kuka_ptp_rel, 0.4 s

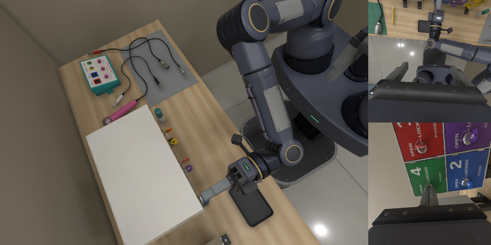R joints -16 73 32 90 23 -85 39, 623 105 1019, 100 0 0, 0 8 -100, 1. L joints -45 11 -12 73 -15 107 29, 366 129 1269, 0 0 -100, 0 -100 0, 110. Torso joints 522. Camera 637 148 1563, -10 -40 -91, -87 47 -11

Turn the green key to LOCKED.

R: PTP_REL {A1 0.23, A2 0.02, A3 0.29, A4 0.08, A5 -0.15, A6 0.09, A7 0.96}
R: GRIP(25.8)
